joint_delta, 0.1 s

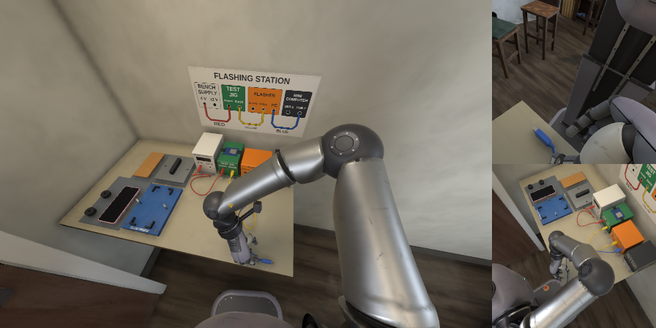R joints 117 3 56 116 132 75 96, 265 -16 91, 25 -47 -85, -97 -6 -25, 14, tips 12 21 104, 13 58 105, 6 36 62, -8 34 56. Torso joints 801. Base. Camera 128 4 622, 67 4 -74, 5 -100 0

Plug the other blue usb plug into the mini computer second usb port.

R381452438362574562491500t500500500i500500500m500500500r500500500 B500500500
